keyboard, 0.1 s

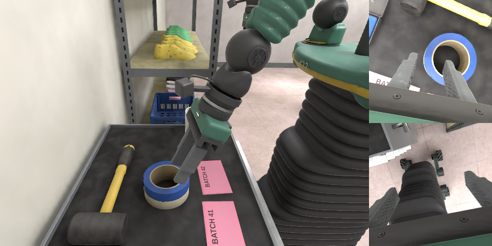R 240 173 817, 0 100 0, 1 0 100, 110. L -5 308 341, -42 91 -6, -16 0 99, 44. Base. Camera 419, 1 50 87, 100 -2 0

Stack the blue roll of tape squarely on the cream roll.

L> d5 r6 w1
